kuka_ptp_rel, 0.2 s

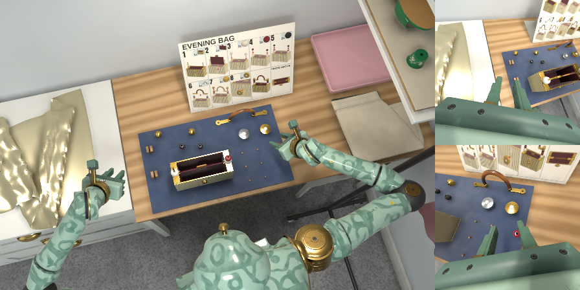R joints 77 92 -79 132 -133 54 20, 467 -358 103, 59 16 -79, 27 -96 0, 42. L joints 86 57 -54 121 -130 94 -3, 534 196 247, 51 -36 -78, -57 -82 1, 24. Torso joints 249. Base. Camera 148 23 1386, 29 -13 -95, -40 -92 0

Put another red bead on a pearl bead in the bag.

R: PTP_REL {A1 -2.26, A2 0.04, A3 -1.89, A4 -1.83, A5 -2.38, A6 -3.82, A7 3.09}
